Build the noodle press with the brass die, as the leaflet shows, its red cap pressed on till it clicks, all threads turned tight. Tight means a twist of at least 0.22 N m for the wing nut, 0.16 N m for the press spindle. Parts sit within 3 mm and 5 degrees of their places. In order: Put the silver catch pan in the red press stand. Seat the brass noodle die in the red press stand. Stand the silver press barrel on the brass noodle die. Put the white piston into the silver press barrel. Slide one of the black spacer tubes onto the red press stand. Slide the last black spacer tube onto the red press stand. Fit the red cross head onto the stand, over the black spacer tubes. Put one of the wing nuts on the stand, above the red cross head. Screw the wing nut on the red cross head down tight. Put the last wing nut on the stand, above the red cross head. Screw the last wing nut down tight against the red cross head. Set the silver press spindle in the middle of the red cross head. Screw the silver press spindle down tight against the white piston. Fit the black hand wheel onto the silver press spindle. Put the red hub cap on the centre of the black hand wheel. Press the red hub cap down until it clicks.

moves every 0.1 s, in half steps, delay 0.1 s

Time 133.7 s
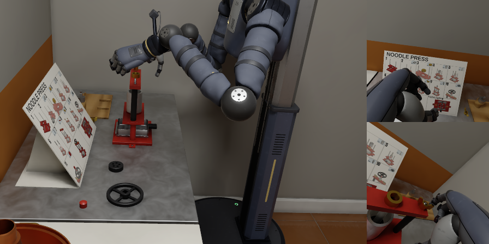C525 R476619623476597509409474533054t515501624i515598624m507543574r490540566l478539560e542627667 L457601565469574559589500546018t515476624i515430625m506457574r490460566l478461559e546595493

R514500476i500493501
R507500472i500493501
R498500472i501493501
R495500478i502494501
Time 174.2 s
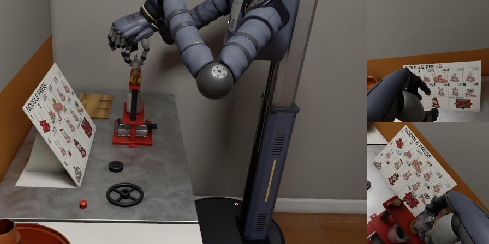C525 R465608604500600501408500461025t514526624i523567626m504564625r490543556l478541551e496597685 L458581555481591537589500546018t515476624i515430625m506457574r490460566l478461559e528581492

R502508501
R502510501
R500510500
R499510502
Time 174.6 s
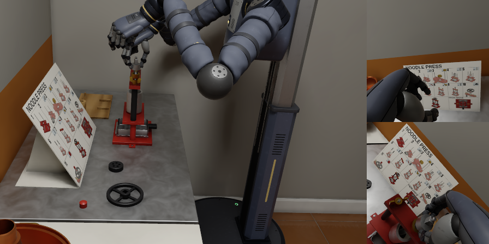C525 R466610604499600500408500461025t514526624i522567625m504564625r490543556l478541551e497598686 L458581555481591537589500546018t515476624i515430625m506457574r490460566l478461559e528581492

R499510502
R499498502
hold
hold
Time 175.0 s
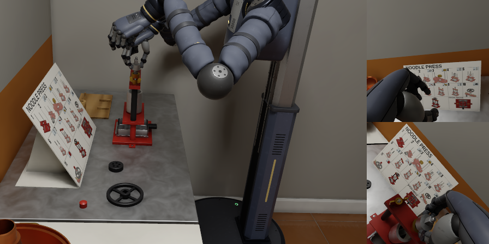C525 R466610604499600500408500461025t514526624i522566625m504564625r490543556l478541551e497598686 L458581555480591537589500546018t515476624i515430625m506457574r490460566l478461559e528581492

hold
hold
hold
R499500502499514497500
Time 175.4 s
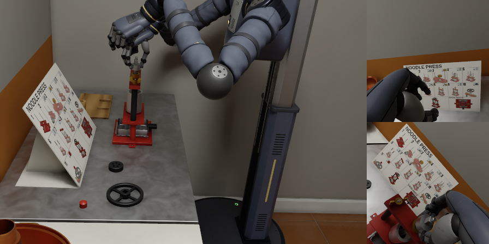C525 R466610604499600500408500461025t514526624i522567625m504564625r490543556l478541551e497598686 L458581555481591537589500546018t515476624i515430625m506457574r490460566l478461559e528581492

R499500502499530497500
R500502500499550497500
R501502498501564498500e489500446
R502500496501560498500e445436475
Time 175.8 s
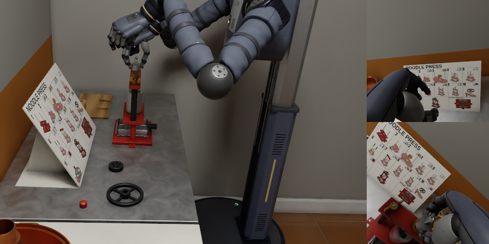C525 R466610604500600499401500488025t513526624i522566625m504565625r490543556l478541551e497600680 L458581555480591537589500546018t515476624i515430625m506457574r490460566l478461559e528581492

R499500497501550498500e414378503
R499502502501546498500e418360500
R499502502501552498500e435364479
R499502502501566498500e450366458
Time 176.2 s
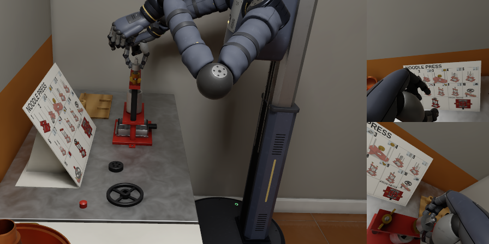C525 R466610604500600500403500526025t511526624i522566625m505565625r490543556l478541551e483580677 L458581556481591537589500546018t515476624i515430625m506457574r490460566l478461559e528581492

R499500502499574497500e465378443
R499500502499576497500e481406444
R499500502501560498500e492442452
R499500502501532498500t508541481
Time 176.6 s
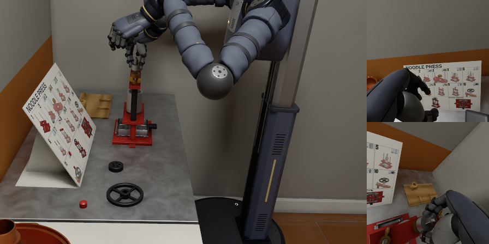C525 R465611604500600500429500570025t511526624i522566625m505565625r490543556l478541551e476556666 L458581555480591537589500546018t515476624i515430625m506457574r490460566l478461559e528581492

hold
hold
hold
Rt504525493i499487496m501489496
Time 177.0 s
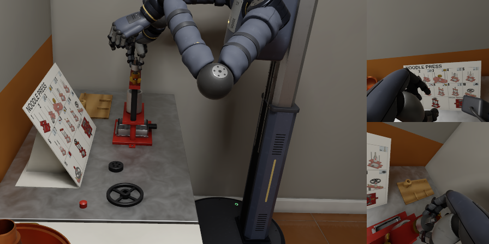C525 R465611604500600500435500576025t511525624i522566625m505565625r490543556l478541551e475553663 L458581555480591537589500546018t515476624i515430625m506457574r490460566l478461559e528581492

R499502502t500503500i500499500m500499500
Rt500499500i500501500m500501500
R500502500t500498499i499503500m500503500
Rt500498499i499504500m500504500
Rt501495500i500507500m500507500r500499502l500499501
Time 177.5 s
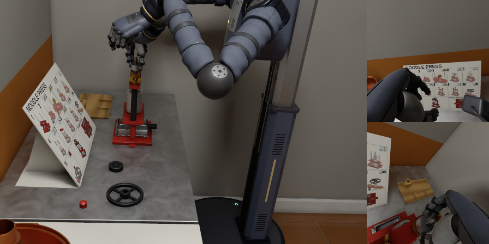C525 R465611604500600500435500576031t511522624i522568625m505567625r490543556l478541551e475553663 L458581556481591537589500546018t515476624i515430625m506457574r490460566l478461559e528581492

Rt503492500i501508500m501509500r500498503
Rt503495500r500497504l501498505
Rt502499500i501503500r500499506l501499504
Rm501501500
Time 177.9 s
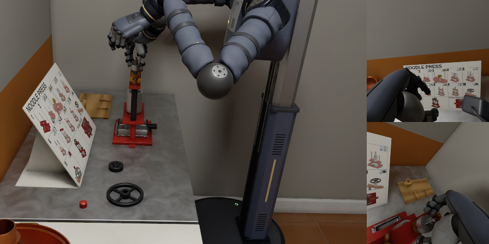C525 R465611604500600500435500576046t514515624i523576625m505576625r490540560l479539555e475553663 L458581556481591537589500546018t515476624i515430625m506457574r490460566l478461559e528581492

R500488500t501501501i501500500r500500504l500500502e498478499
R500464500e496444498
R495444506499500502500r500500502l500500502e498416508
R484436523496500503500e503408526
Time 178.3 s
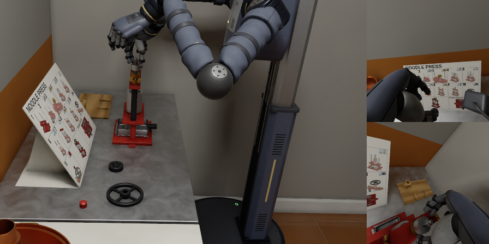C525 R465606604500600500435500576046t515516625i524577625m506577625r490540565l479539557e475548663 L458581556481591537589500546018t515476624i515430625m506457574r490460566l478461559e528581492

R468442542495500506500l500500502e508412548
R457460557491500509500e514418562
R451476563490500511500e518430567
R454482562490500511500e518452567
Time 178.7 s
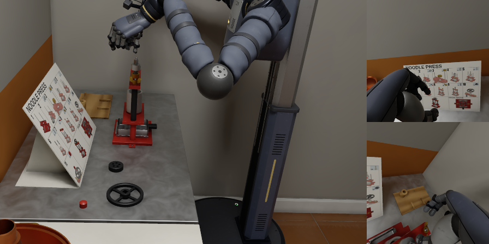C525 R458596614495600495435501576046t515516625i524577625m506577625r490540566l478539559e477529672 L458581555481591537589500546018t515476624i515430625m506457574r490460566l478461559e528581492

R458484553491500509500e516478563
R465488545492500507500e514492558
R474490534495500506500
R488494516
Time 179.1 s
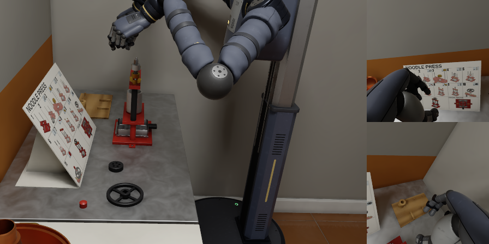C525 R449593624489599488435501576046t515516625i524577625m506577625r490540566l478539559e480523686 L458581556481591537589500546018t515476624i515430625m506457574r490460566l478461559e528581492

hold
hold
hold
hold
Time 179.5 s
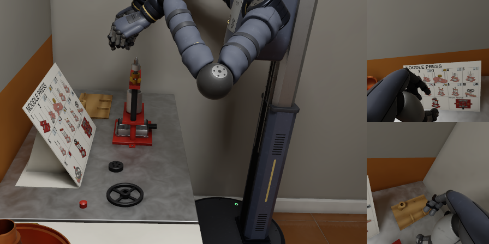C525 R448592625488598488435501576046t515516625i524577625m506577625r490540566l478539559e481523688 L458581555481591537589500546018t515476624i515430625m506457574r490460566l478461559e528581492

hold
R500502500
R504504493499496497500
R510508485495490496500e496522505
